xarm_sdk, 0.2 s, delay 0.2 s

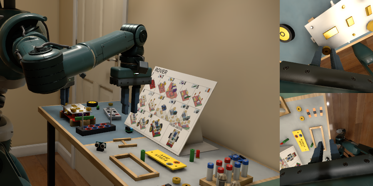R 279 -420 220, 0 0 -100, -100 -10 0, 19. L 315 300 76, 0 0 -100, -69 -73 0, 24. Base. Camera -181 -1287 471, 48 85 -20, 87 -48 5
right.set_servo_cartesian([279.1, -420.3, 220.5, -179.9, 0.2, -84.5])
right.set_gripper_position(150)
left.set_servo_cartesian([314.7, 300.1, 75.6, 179.9, 0.1, -43.4])
left.set_gripper_position(183)
base.move(0.0, 0.0, 0.0)

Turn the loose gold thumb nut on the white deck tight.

right.set_servo_cartesian([279.4, -420.3, 220.4, -179.9, 0.2, -84.5])
left.set_servo_cartesian([315.7, 300.3, 74.6, 179.9, 0.1, -36.6])
left.set_gripper_position(299)
base.move(0.1, 0.0, 0.0)
